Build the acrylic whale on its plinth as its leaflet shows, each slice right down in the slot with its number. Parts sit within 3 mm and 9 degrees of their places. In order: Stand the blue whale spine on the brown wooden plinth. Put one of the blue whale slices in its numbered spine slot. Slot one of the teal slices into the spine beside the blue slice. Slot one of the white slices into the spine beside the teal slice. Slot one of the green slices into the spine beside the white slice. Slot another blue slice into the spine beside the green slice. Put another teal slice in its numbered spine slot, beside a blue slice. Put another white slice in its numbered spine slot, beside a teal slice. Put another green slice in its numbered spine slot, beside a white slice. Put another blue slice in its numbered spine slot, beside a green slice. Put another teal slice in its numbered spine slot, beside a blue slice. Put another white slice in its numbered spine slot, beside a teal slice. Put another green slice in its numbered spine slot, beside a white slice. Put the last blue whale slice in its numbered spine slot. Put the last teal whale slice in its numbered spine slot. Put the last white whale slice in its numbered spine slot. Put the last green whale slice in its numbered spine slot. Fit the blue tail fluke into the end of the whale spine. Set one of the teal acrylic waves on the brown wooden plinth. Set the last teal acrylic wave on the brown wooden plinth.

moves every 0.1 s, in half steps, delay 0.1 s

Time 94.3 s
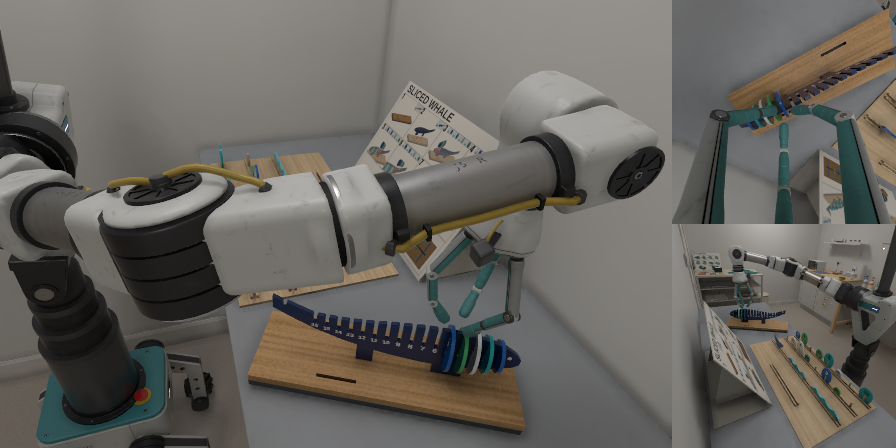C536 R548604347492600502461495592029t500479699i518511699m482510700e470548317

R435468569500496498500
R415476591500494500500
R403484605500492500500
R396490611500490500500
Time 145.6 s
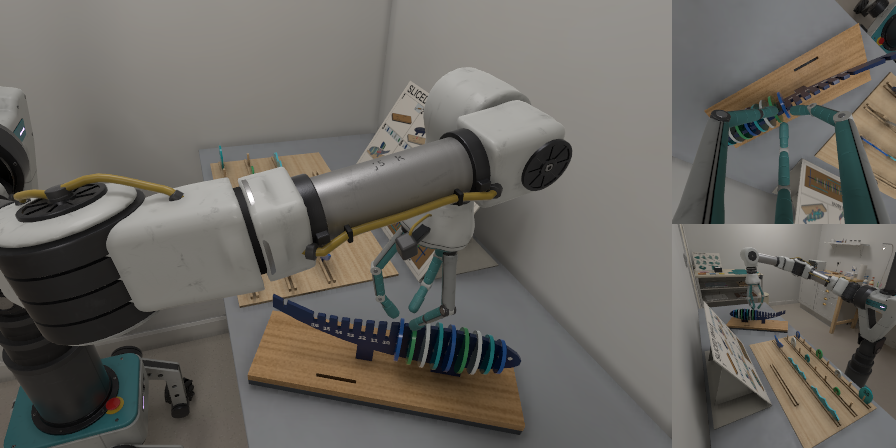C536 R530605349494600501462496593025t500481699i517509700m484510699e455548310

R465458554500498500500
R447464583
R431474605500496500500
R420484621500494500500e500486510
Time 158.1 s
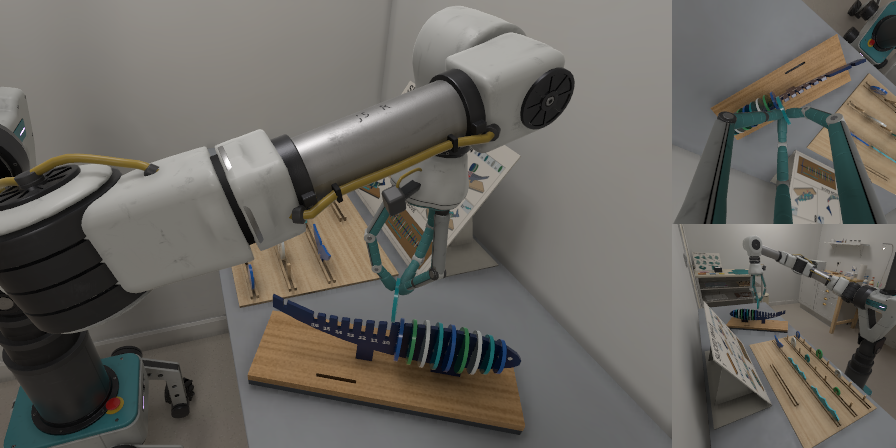C536 R526592350494600502464496593001t500493698i507504700m495500697e453545310

R498536500e506512500
R498546500
R496548502
R496550502i485486492m514500495
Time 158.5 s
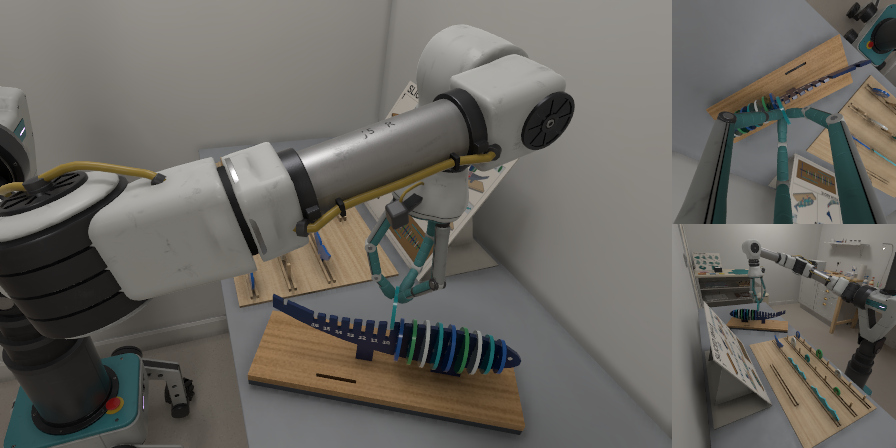C536 R526598350492600502462495592001t500493698i507504700m495500697e453547309

R496550502
R496548500
R496536502
R496528502t500508497i480491492m511496496
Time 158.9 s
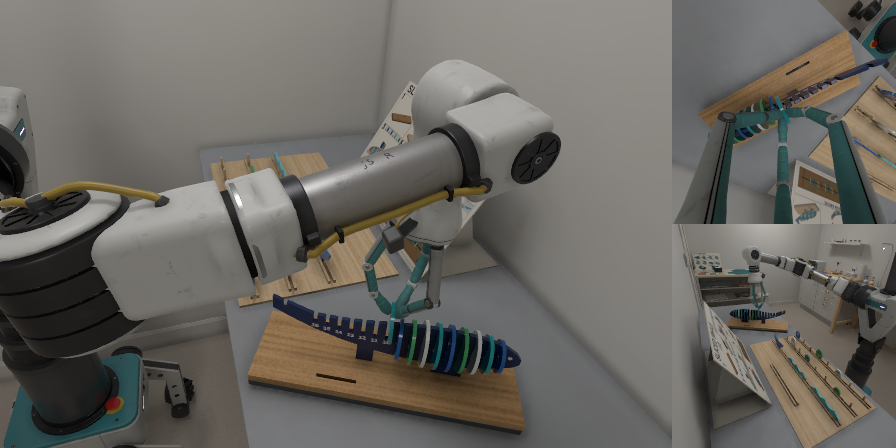C536 R526604350492600502462495592001t500493697i509503700m495501697e453549308

hold
R500512500
hold
hold
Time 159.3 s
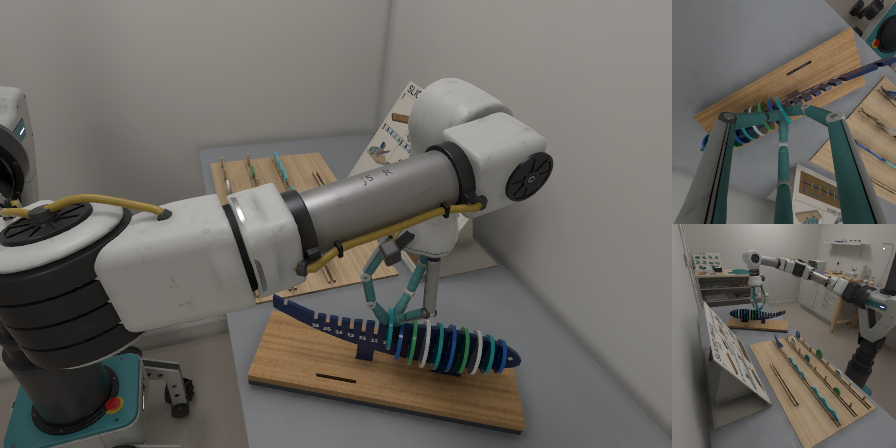C536 R526608350492600502462495592001t500494697i510502700m495502697e453551307

hold
R496494502t500503499i485495494m506497497
R496490502t500496501i495501497m498502500
R496484502t500491502i502505499m492506502
R496482502t500491503i503506500m492506503
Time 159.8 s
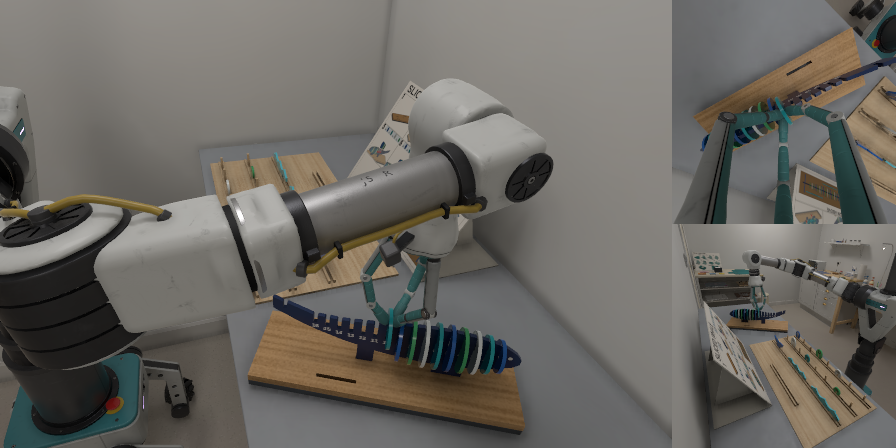C536 R526608350492600502462495592003t500493697i510502700m494502697e453551307

R496482502t500493502i504505501m493506503
Rt500498501i502502501m498502501
R498492502
Rt500501499m501499499
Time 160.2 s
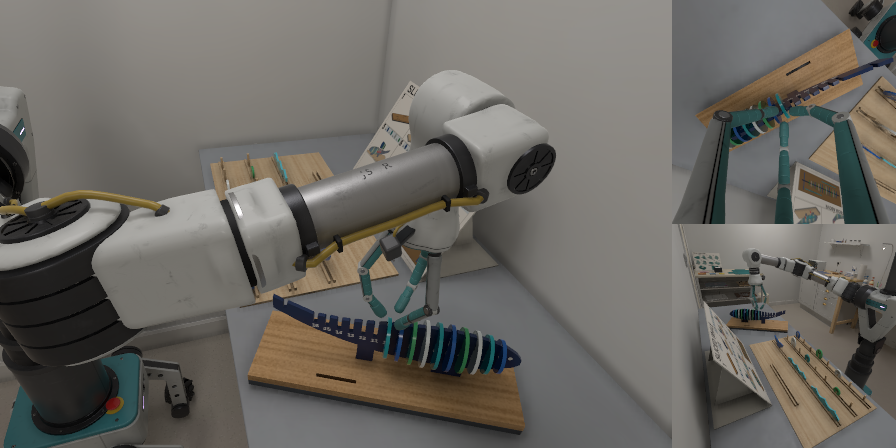C536 R526606350492600502462495592019t500484700i514509700m486509700e453550307

hold
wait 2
R496482504t500497500i503501499m497502500
R492468508500498500500t500491500i507504499m492504500
R478458528500496500500t500487500i512506499m488507500
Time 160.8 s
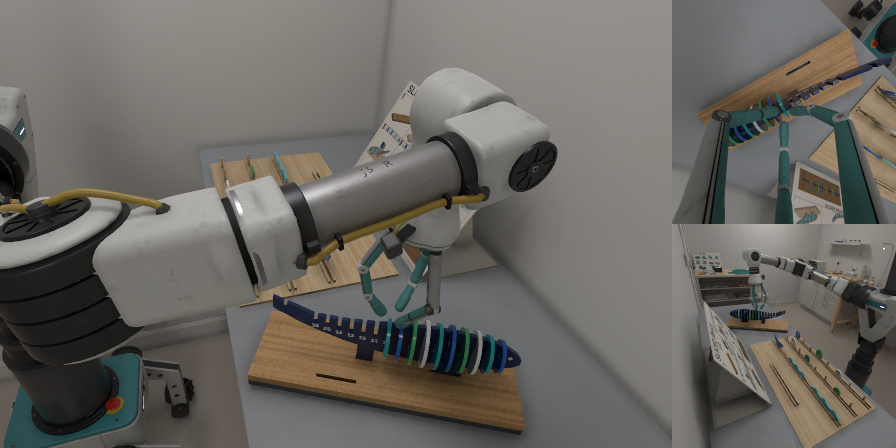C536 R526604350492600502462495592025t500481699i516510699m484509699e453549308

R461456551500494500500i509505500
R441462581500488498500
R425472603500482496500
R412484617500478496500e498488504
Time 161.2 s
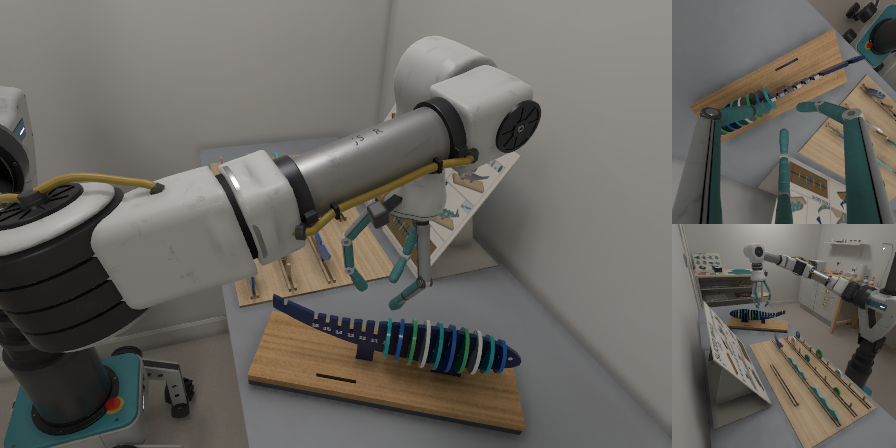C536 R521599358493600502459495591045t500471699i525514699m475515699e453547308

R408490625500474496500e502484512
R406494629500474496500
R404496629500472496500
R404498631502472496500
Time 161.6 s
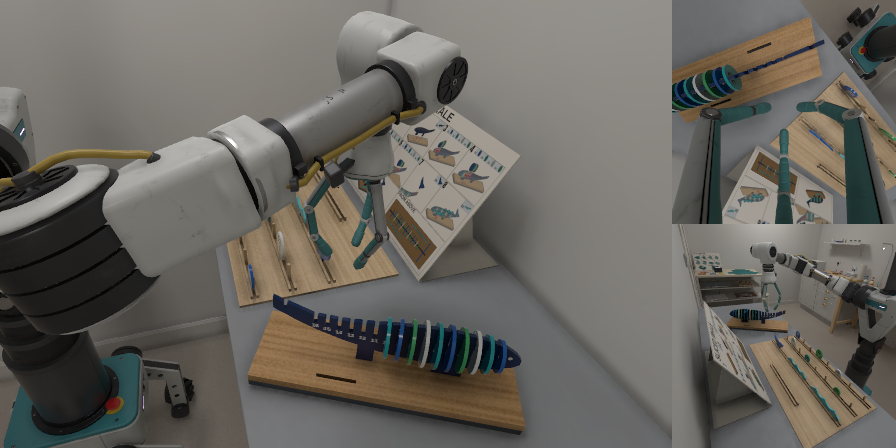C536 R506598379495600501446497584045t500471699i525514699m475515699e454544311

R404498629502472496500
R404500629500472496500
R406506627500472496500e523480556
R410522621500474496500
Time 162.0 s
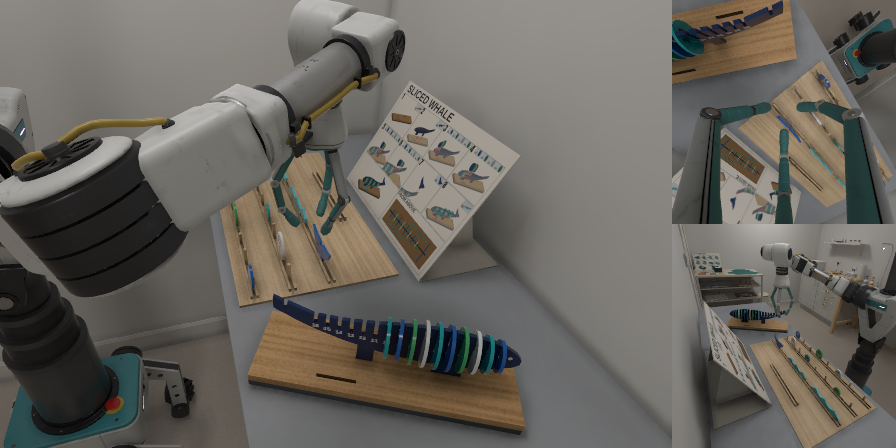C536 R492598398498600500434499575045t500471699i525514699m475515699e457541318

R416540613500476496500
R431566591500482498500
R447584569
R465586544502494500500
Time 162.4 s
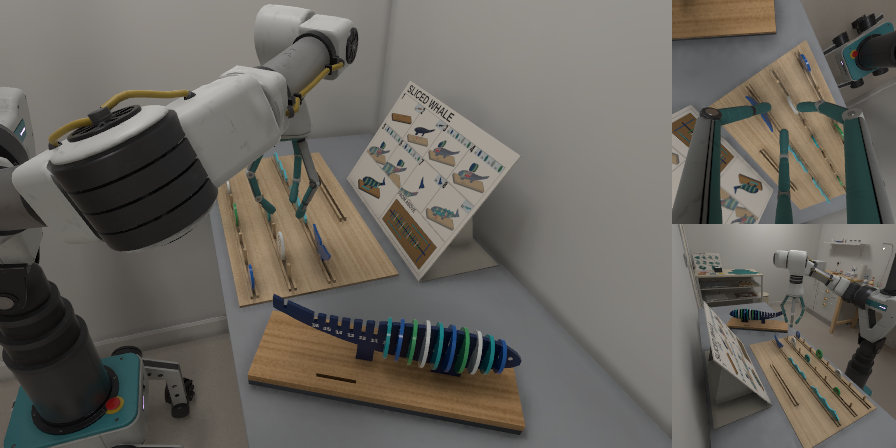C536 R482606413500600499426501568045t500471699i525514699m475515699e461541327

R480578524
R490556510502498500500
R494538504
hold
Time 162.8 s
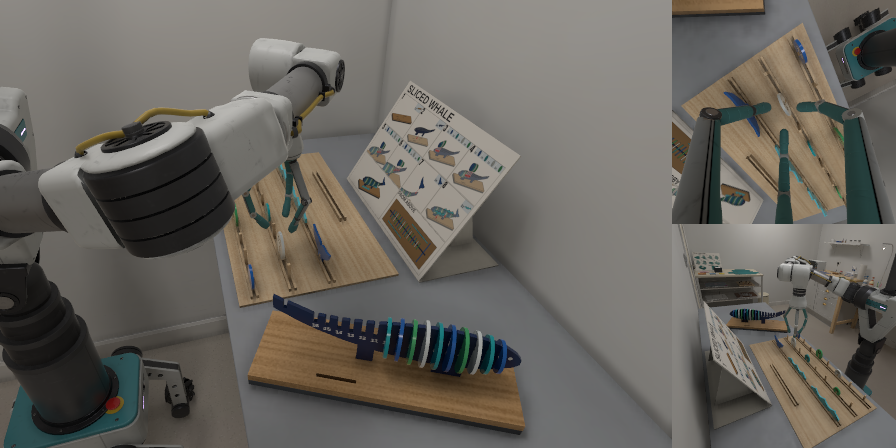C536 R479617416500600500425500566045t500471699i525514699m475515699e463545328

hold
hold
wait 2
R498508502t500504500i496498500m504498500
R500518502
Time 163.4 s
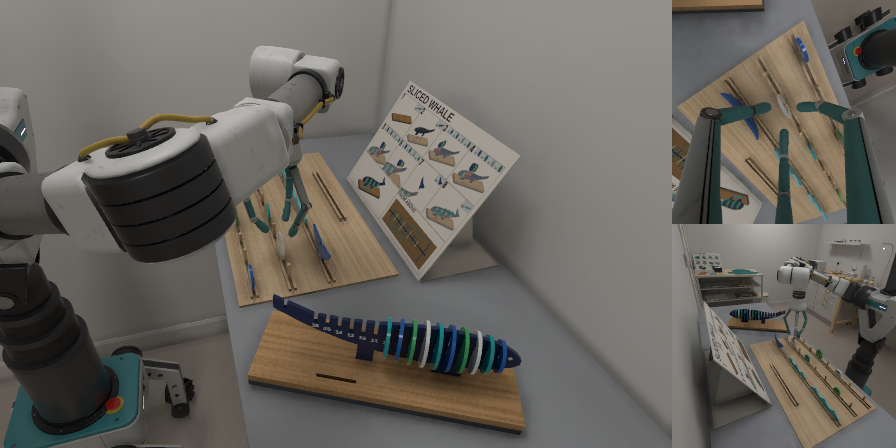C536 R479618416500600500425500566045t500471699i525514699m475515699e463545328

R500526502t500504500m504498500
R500526502t500504500i497498500m504498500
R498520500t500504500i497498500m504498500
R498514500t500504500i497498500m504497500
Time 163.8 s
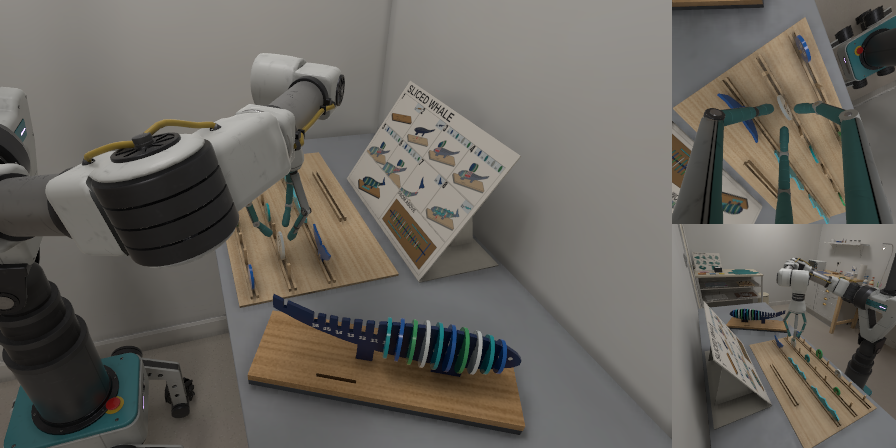C536 R480622416500600500425500566033t500477699i520512699m480512699e464547328

Rt500504500i497498500m504497500
Rt500504500i497498500m504498500
R498500502t500504500i497498500m504498500
Rt500504500i497498500m504498500
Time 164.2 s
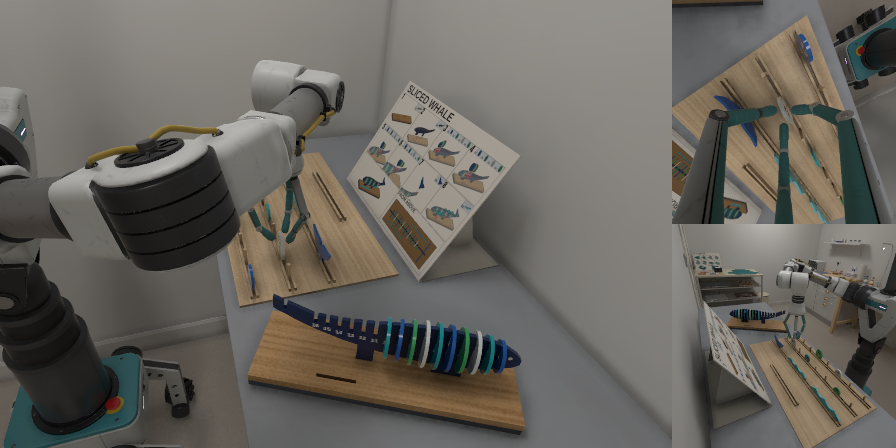C536 R480623416500600500425500566023t500482699i516509699m485509699e464548328

Rt500504500i497498500m504498500
Rt500504500i497498500m504498500
Rt500504500i497498500m503498500
Rt500504500i497498500m503497500
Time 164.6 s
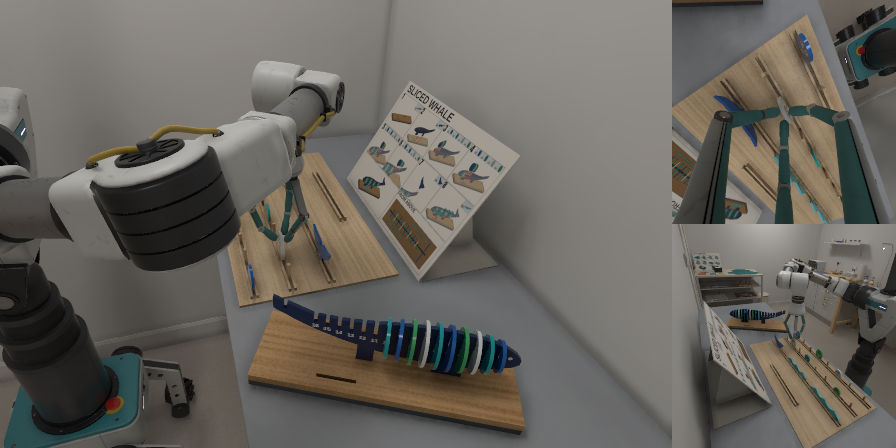C536 R480623416500600500425500566013t500488699i513507699m490506699e464548328

Rt500504500i497498500m503498500
Rt500504500i497498500m504498500
Rt500504500i500501500m504498500
Rt500499500m504498500
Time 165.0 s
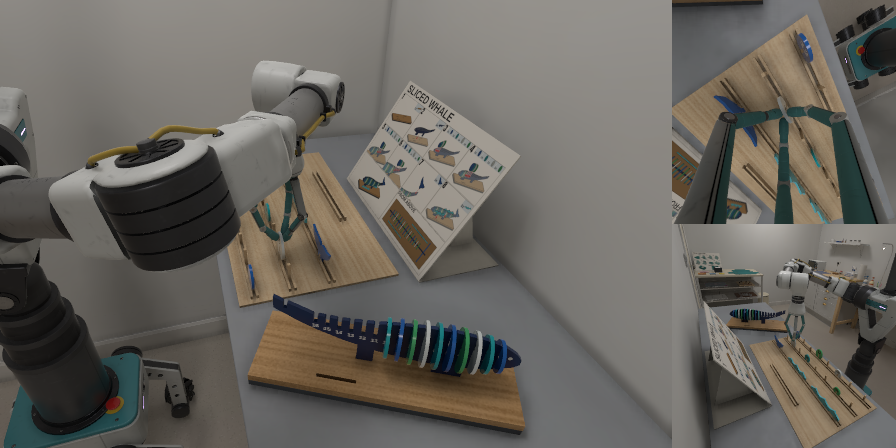C536 R480623416500600500425500566005t500492699i510506699m493504700e464548328

R496494502t500501499i498499499m502499499
R496480502t500505498i491495497m507496497e496488496
R496460502t500511496i485492495m513493494
R498428502t500513495i483490493m516491492
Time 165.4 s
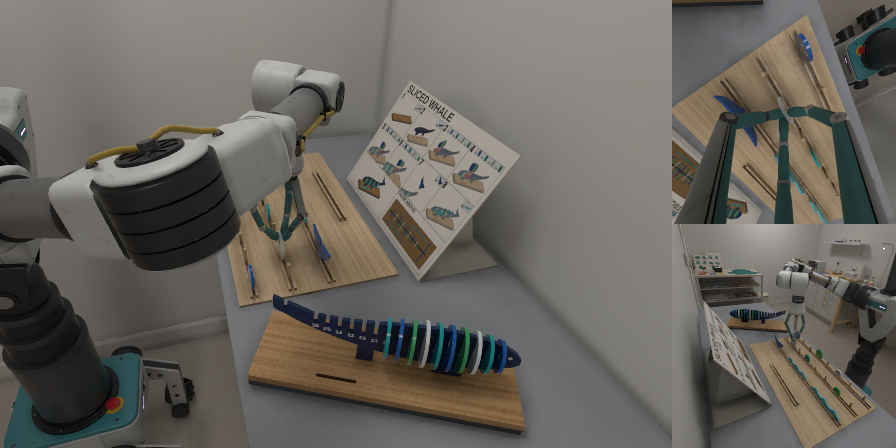C536 R480622416500600500425500566003t500493699i510506699m495502699e464546328

R498400500
R502374494m515492493
R508360486
R516362470500504500500
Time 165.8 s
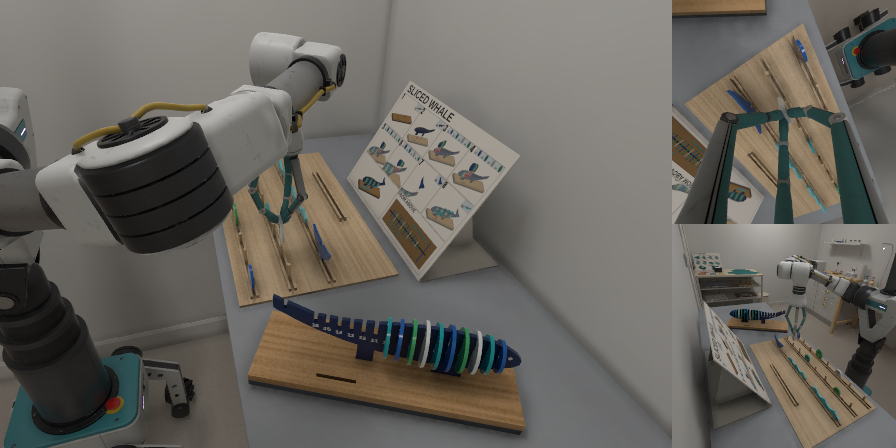C536 R480608415500600500425500567001t500495698i509505699m496502699e461540328

R529374452500510502500e472462476
R543402429500518502500
R557428409500524504500
R568456391500528504500
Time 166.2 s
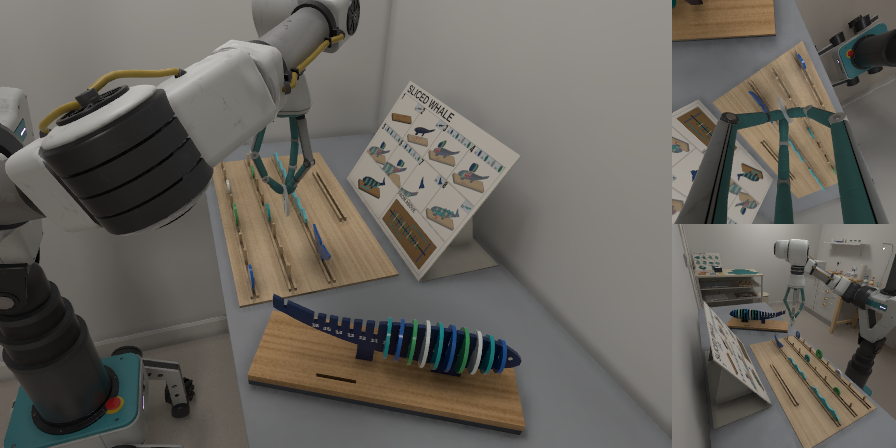C536 R485590408499600501429499570001t500495698i509505699m496502699e457536324

R576478379500530504500
R578490373500532504500
R580496371498532504500
R580498371498532504500e481520454
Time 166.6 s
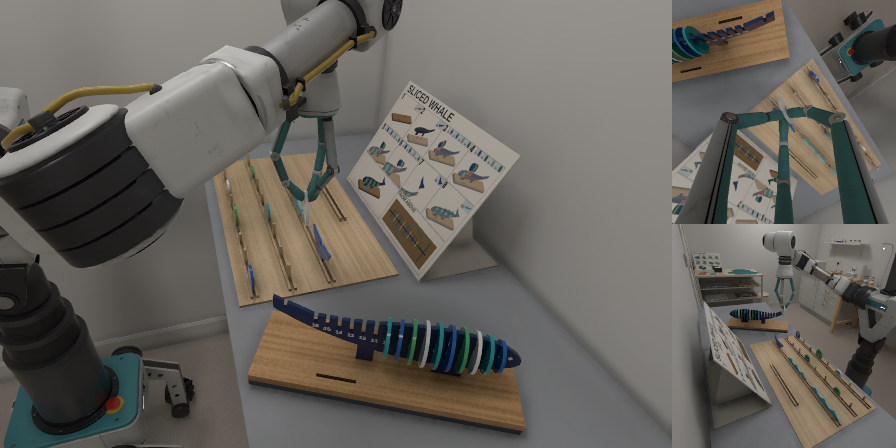C536 R496586390497600502441497581001t500495698i509505699m496502699e454539315

R580498373498532504500e483516462
R580498373498532502500e486514470
R578502373498530502500e492514478
R576510379498524502500
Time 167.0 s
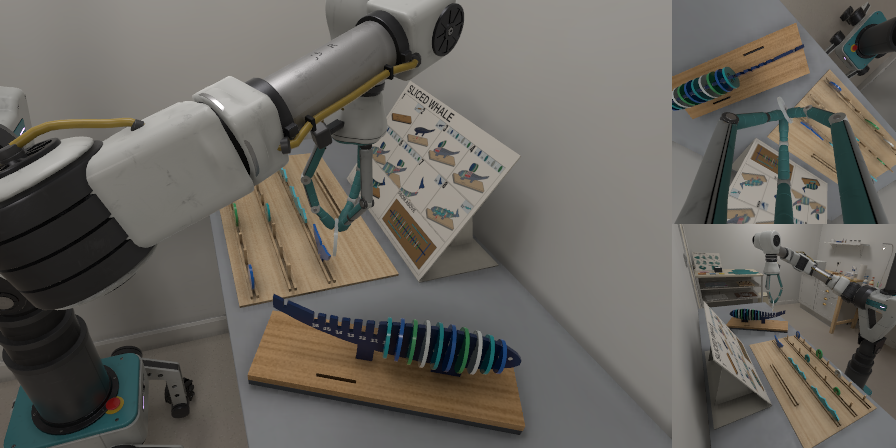C536 R509586371494600502455496589001t500495698i509505699m496502699e451541310

R570520389498516502500
R553528411
R537534437
R521530462498502498500
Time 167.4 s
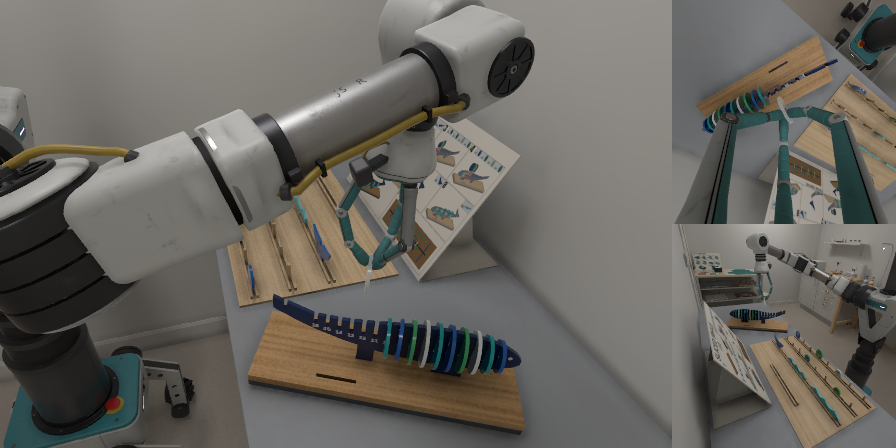C536 R518589356493600502463495593001t500495698i509505699m496502699e451543308

R508524480
R502514492
hold
R498500502
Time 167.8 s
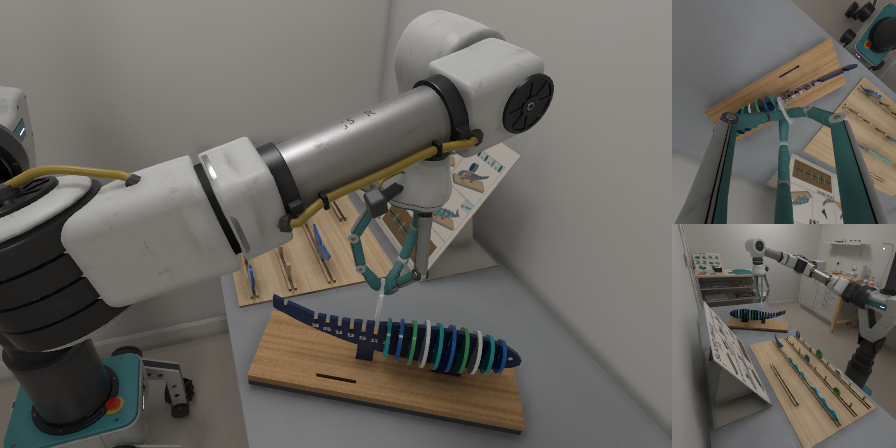C536 R521594351493600502464496593001t500495698i509505699m496502699e451545307

hold
hold
R496508502500500498500
R496522502500502496500
R496534502
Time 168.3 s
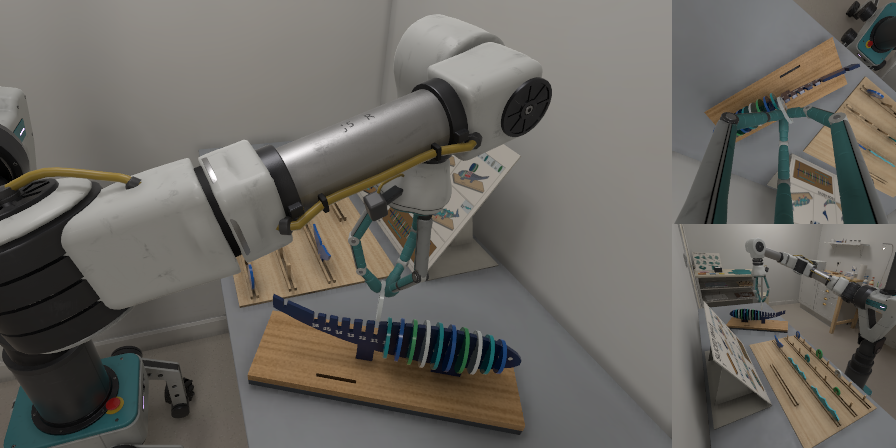C536 R522595351494600502464496593001t500495698i509505699m496502699e451546306

R498542502
R498546502
R496548502
R496546502
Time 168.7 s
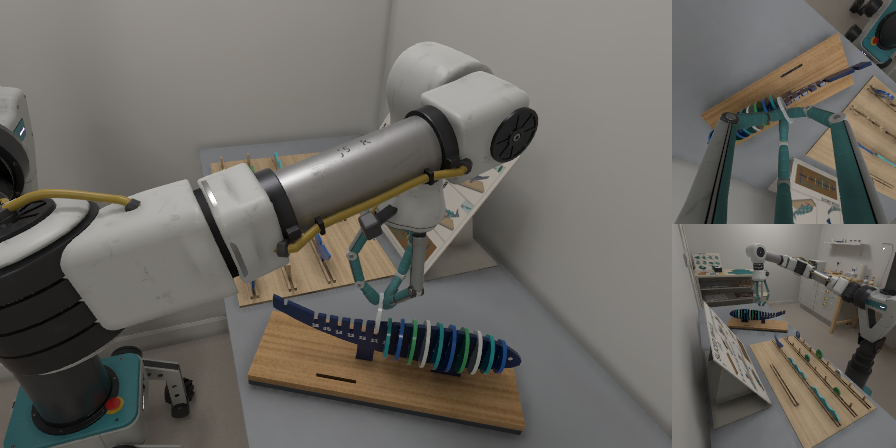C536 R522602351495600502464497593001t500495698i509505699m496502699e450549304

R496540500
R496532500
R498522500502500500500
R498512502
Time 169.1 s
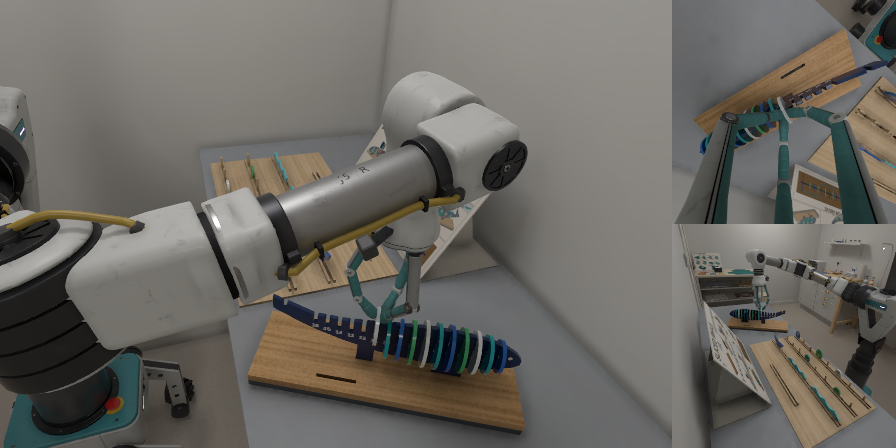C536 R522608351495600502465497593001t500495698i509505699m496502699e450552302

hold
hold
hold
hold
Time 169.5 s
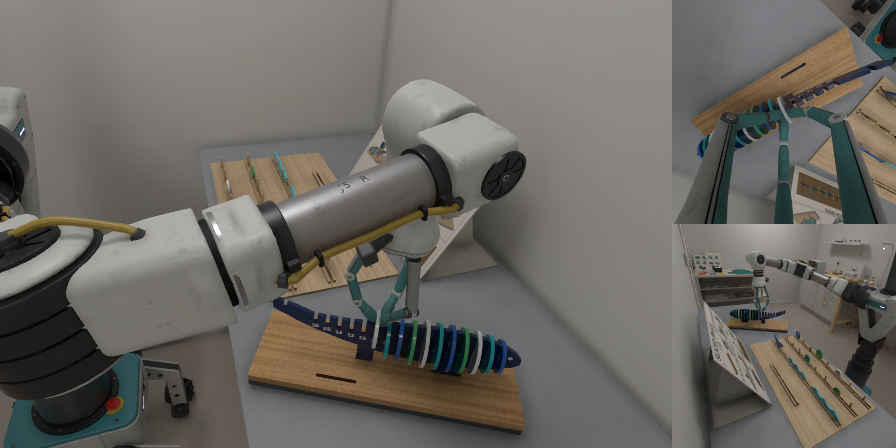C536 R522609351495600503464496593001t500495698i509505699m496502699e450552302

R496496502t500506498i492495497m508496497
R496494502t500499500i500500501m500500501
R496488502i501500500m499500500
R498484502t500499500i501501500m499501500
R498482502t500498500i501501499m498501499
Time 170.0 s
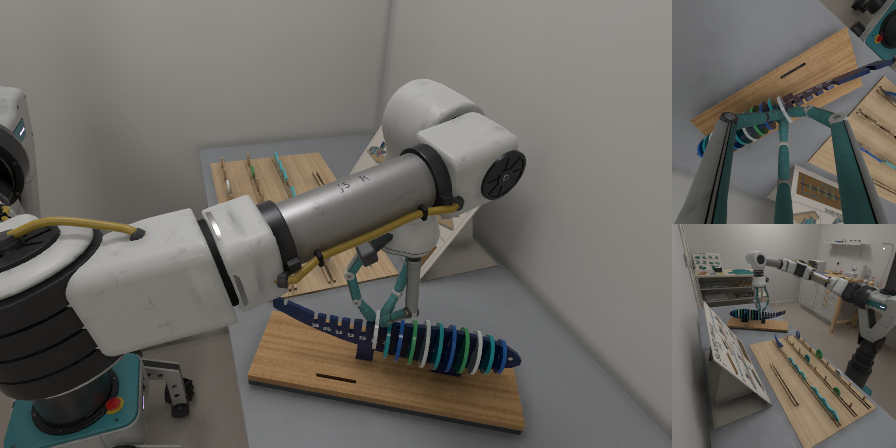C536 R522608351495600503464496593004t500493698i511506700m494502699e450552302

R498484502i502501499m498502499
Rt500494501i504502500m494504500
R496492500t500494501
Ri501500501m496503501
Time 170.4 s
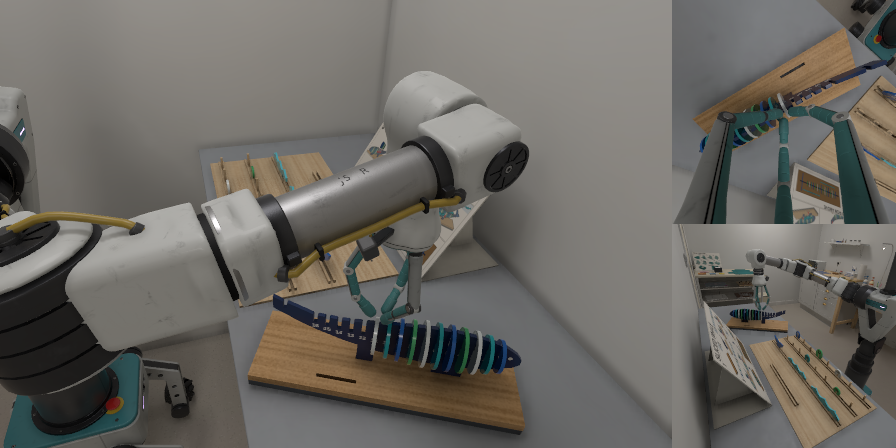C536 R522607351495600503464496593013t500488699i514508699m490506699e450551303

Rt500498500i499499500m498501500
Rt500499500m499501500
hold
R498494502t500497500i502501500m497502500
R496482504t500491500i507504500m492504500
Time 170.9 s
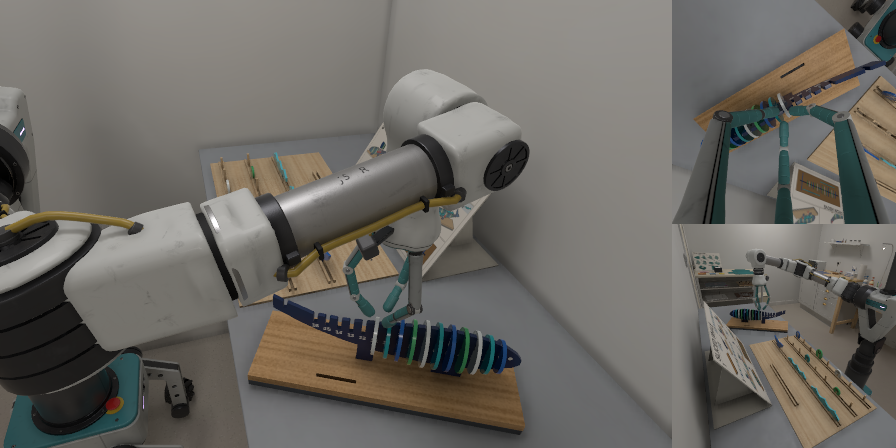C536 R522606351495600503464496593019t500484699i514508699m486508699e450551303

R492466508t500486500i511507500m488507500e502486508
R478454526e498476508
R461452547498496498500i505503500e498476508
R439460577498492498500
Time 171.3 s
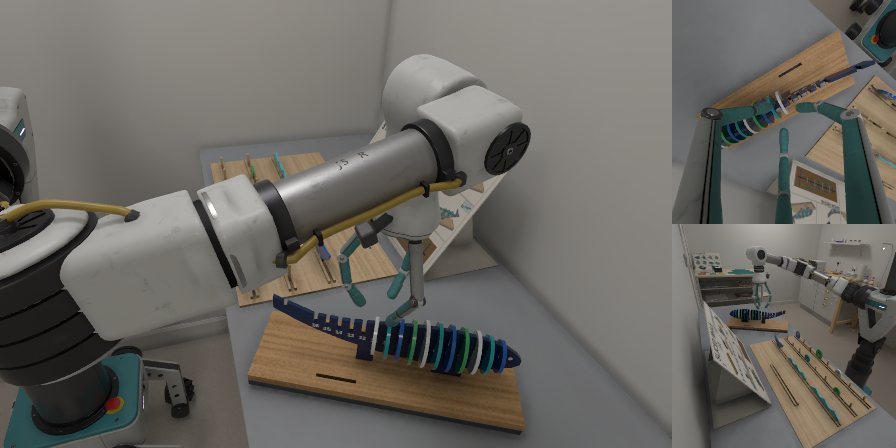C536 R520601353495600503464496593045t500471699i525514700m475515699e450548303

R423470601500490498500
R410482617500486498500
R404488625500482498500
R400494627500480500500e514484526
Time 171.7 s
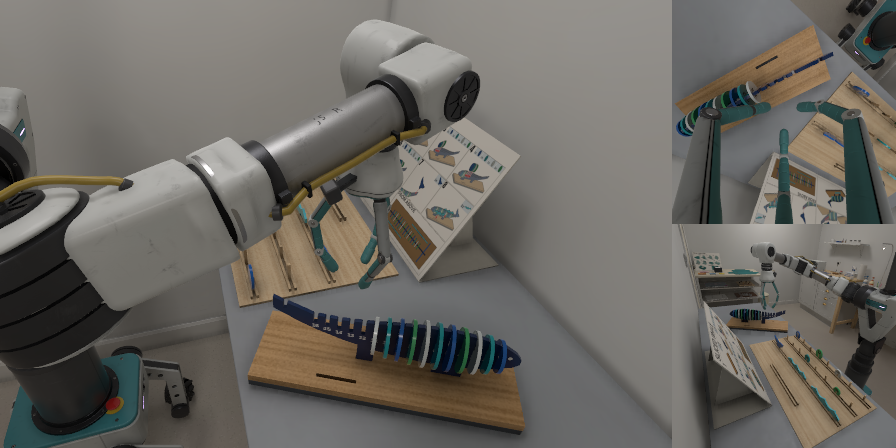C536 R508598369497600502458497591046t500470699i525515700m474515699e450546305

R400496629500478500500
R400498627500480500500
R400498627500478498500
R400498627502478498500
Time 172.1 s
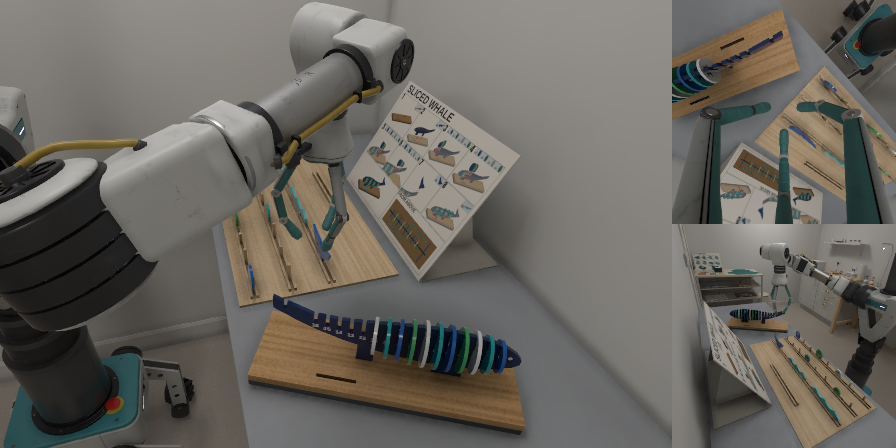C536 R494598388498600501448498586046t500470699i525515700m474515699e453543311

R400498627502478498500e525474562
R400498627502478500500
R400498627500478500500
R400498627500478500500
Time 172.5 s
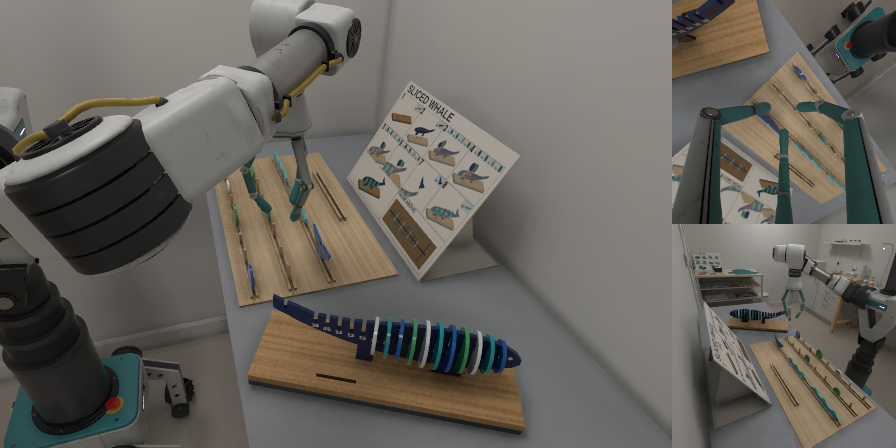C536 R481598405499600501440499580046t500470699i525515700m474515699e456539319

R400498627500480498500
R400502627500480498500
R400508625500480498500e521474606
R406526619500482500500e519482604
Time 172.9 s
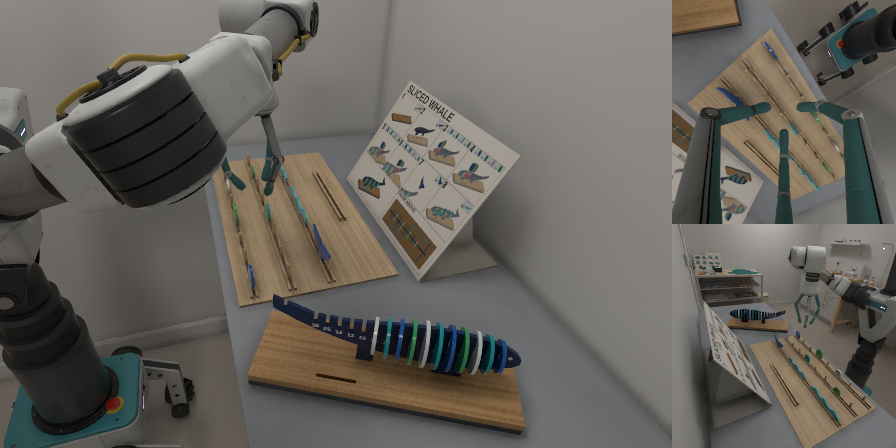C536 R465598426500600500431500572046t500470699i525515700m474515699e461533338

R415546607500484500500
R431572585
R449590561502492500500
R469592538
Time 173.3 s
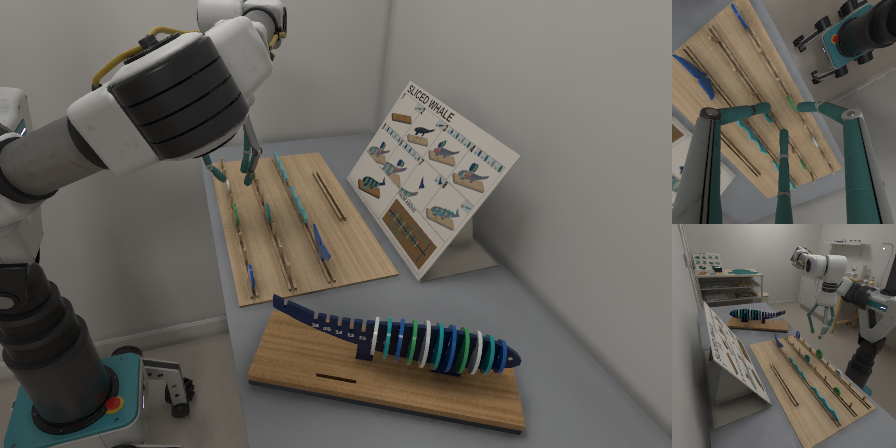C536 R454607440500600499426500567046t500470699i525515700m474515699e464533352

R482582518
R492560508
R494540504
hold
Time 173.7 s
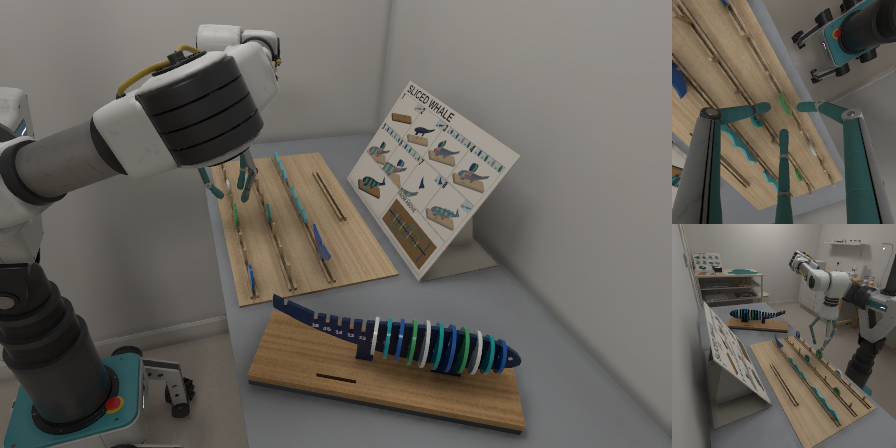C536 R452618442500600500425500566046t500470699i525515700m474515699e466537355

hold
hold
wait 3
R498508500t500503500i498499500m502499500
R498518500t500505500i496497500m504498500
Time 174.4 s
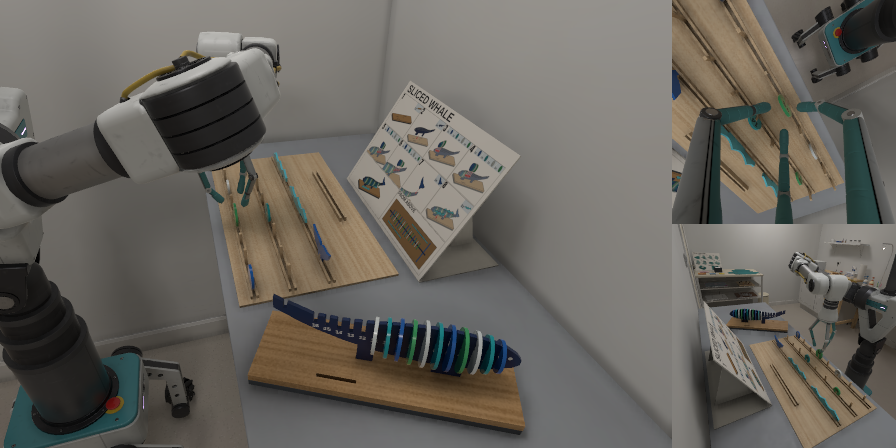C536 R452619443500600500425500566046t500470699i525515700m474515699e467538355

R498526500t500505500i496497500
R498526500t500505500i496497500m504498500
R498522500t500505500i496498500m504498500
R498514502t500505500i496498500m504498500
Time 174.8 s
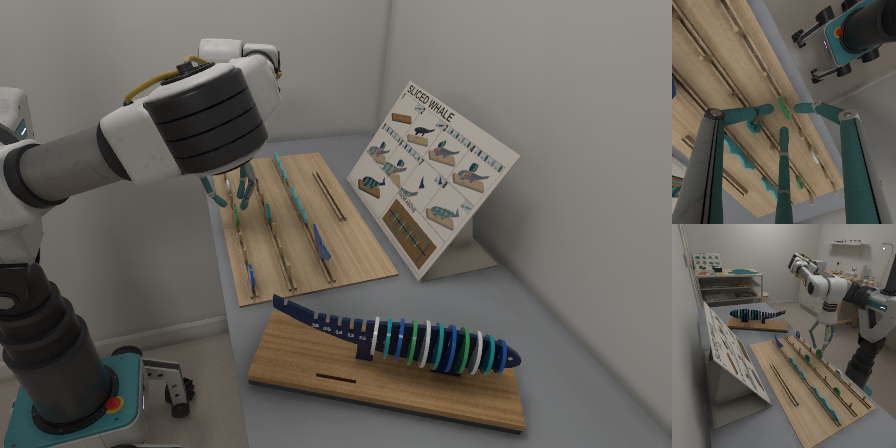C536 R452623442500600500425500566034t500477699i520511699m479512699e467540355

R498508502t500505500i496498500m504497500
Rt500505500i496498500m504497500
Rt500505500i496498500m504498500
Rt500505500i496498500m504498500
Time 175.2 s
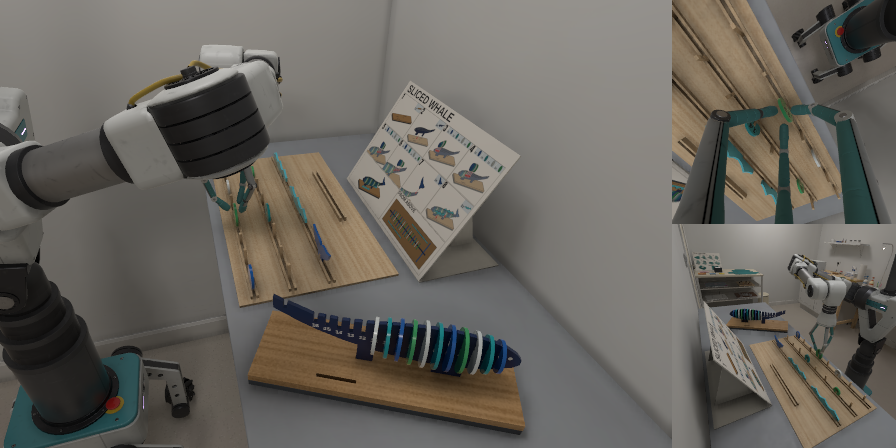C536 R452625442500600500425500566021t500484699i515509699m484509699e468541356

Rt500505500i496498500m504498500
Rt500505500i496498500m504498500
Rt500505500i496498500m504498500
Rt500505500i496498500m504498500
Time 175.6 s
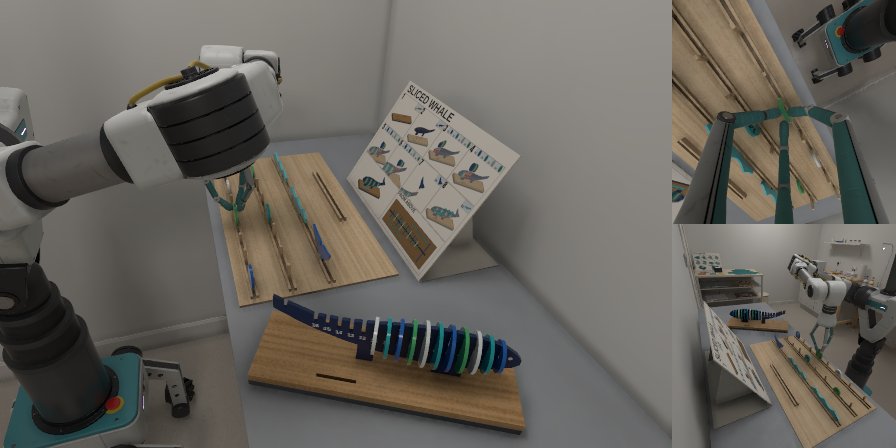C536 R452625442500600500425500566010t500491699i510506700m489507699e468541356

Rt500499500i500499500m504497500
Rt500499500m504497500
Rm504497500
Rm505498500
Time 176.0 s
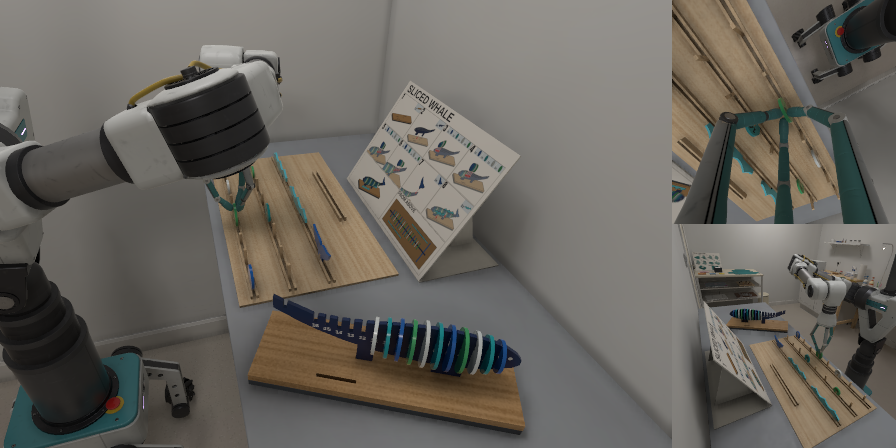C536 R452625442500600500425500566006t500491700i511506700m493503700e468541356

Rt500503499i495498499m503499499
Rt500508497i489495496m508496496
R498500500t500512495i483491493m514493493
Rt500512495i482490492m516492492
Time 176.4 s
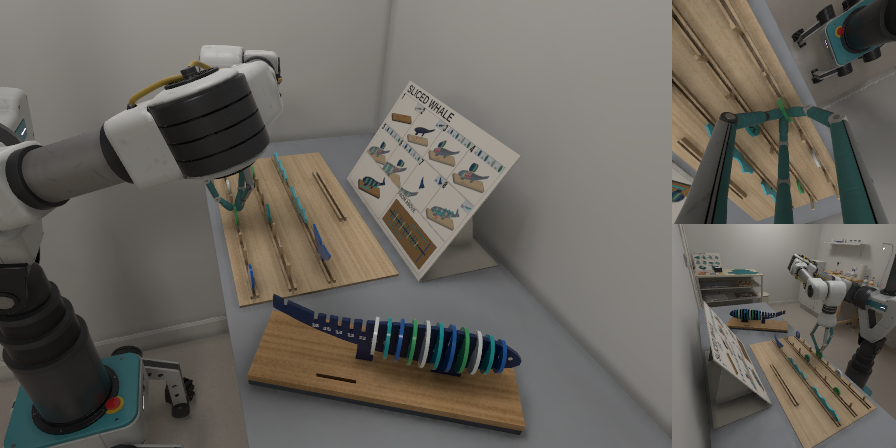C536 R452625442500600500425500566002t500493699i510505700m495502699e468541356

hold
Rt500511496
Rm515492493
hold
